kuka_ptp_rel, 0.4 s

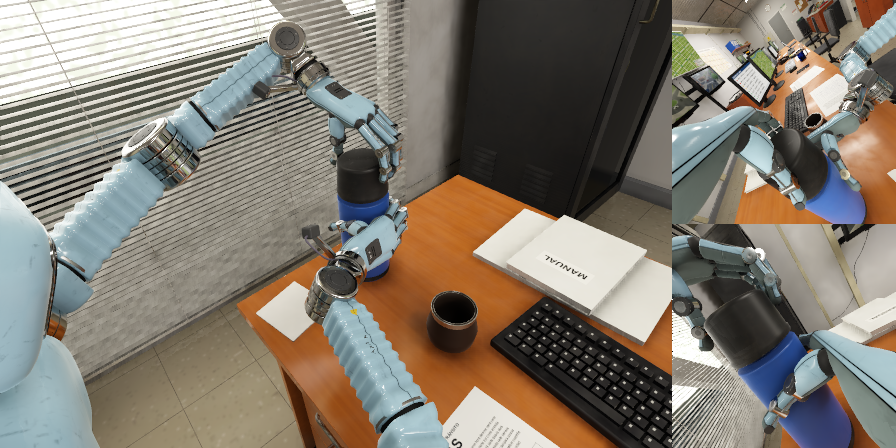R joints 81 37 -59 104 4 -50 144, 691 150 140, 16 94 -30, 99 -15 4, 101, tips 17 32 127, 26 149 126, 7 150 127, -11 150 122, -27 143 105. L joints 115 55 -61 36 127 -92 -60, 698 150 257, -1 1 -100, -23 97 1, 99, tips 17 -32 128, 25 -148 127, 6 -147 127, -12 -141 122, -28 -141 106. Torso joints 179. Camera 294 -348 618, 45 66 -61, 78 -61 -9

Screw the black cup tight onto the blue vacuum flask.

R: PTP_REL {A1 -0.03, A2 0.06, A3 0.04, A4 0.08, A5 0.00, A6 -0.03, A7 -0.01}
R: GRIP(85.6)
L: PTP_REL {A1 -2.69, A2 6.93, A3 0.09, A4 15.68, A5 -2.07, A6 10.33, A7 13.11}
L: GRIP(108.0)
L: SET_thumb({thumb_x -1.0, thumb_y 14.4, thumb_z -4.5})
L: SET_index({index_x 0.5, index_y -7.4, index_z -0.3})
L: SET_middle({middle_x -0.1, middle_y -7.3, middle_z 0.1})
L: SET_ring({ring_x -0.2, ring_y -11.4, ring_z 0.1})
L: SET_little({little_x -0.7, little_y -15.9, little_z -3.5})
